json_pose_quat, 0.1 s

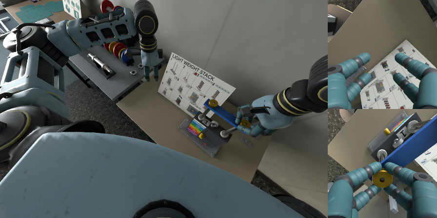R 316 -193 367, 0 1 -100, 90 44 1, 3, tips 20 -9 129, 19 10 130, -19 9 129, -19 -9 129. L 443 200 328, 0 1 -100, 91 41 0, 37, tips 19 27 131, 19 -26 131, -19 -27 131, -19 26 131. Base. Camera 114 21 715, 42 15 -90, 34 -94 0
{"right": {"position": [0.316, -0.193, 0.367], "rotation": [0.001, -0.529, -0.849, -0.005], "gripper": 0.003, "thumb": [0.020, -0.009, 0.129], "index": [0.019, 0.010, 0.130], "middle": [-0.019, 0.009, 0.129], "ring": [-0.019, -0.009, 0.129]}, "left": {"position": [0.443, 0.200, 0.328], "rotation": [0.002, -0.544, -0.839, -0.002], "gripper": 0.037, "thumb": [0.019, 0.027, 0.131], "index": [0.019, -0.026, 0.131], "middle": [-0.019, -0.027, 0.131], "ring": [-0.019, 0.026, 0.131]}, "base": [0.000, 0.000, 0.000]}

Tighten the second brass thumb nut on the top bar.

{"right": {"position": [0.315, -0.192, 0.368], "rotation": [0.003, -0.762, -0.647, -0.001], "gripper": 0.000, "thumb": [0.019, -0.004, 0.127], "index": [0.019, 0.000, 0.124], "middle": [-0.019, 0.001, 0.125], "ring": [-0.019, -0.001, 0.125]}, "left": {"rotation": [0.002, -0.544, -0.839, -0.003], "thumb": [0.019, 0.026, 0.131], "middle": [-0.019, -0.026, 0.131]}}
